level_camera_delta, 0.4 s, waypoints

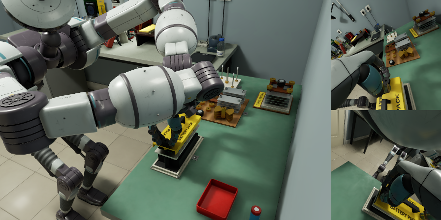R -24 536 648, 0 100 0, -90 0 44, 20, tips 22 39 153, 34 78 155, 9 79 155. L 65 535 817, 0 100 0, -18 0 -98, 19, tips 20 -37 153, 34 -77 155, 9 -77 154. Base. Camera 674, -3 54 84, 100 5 0

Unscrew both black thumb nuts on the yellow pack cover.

R499497500500526500513t499494500i500505500m500506500 L499498500500526500513t501505500i500492500m500492500 B500500501
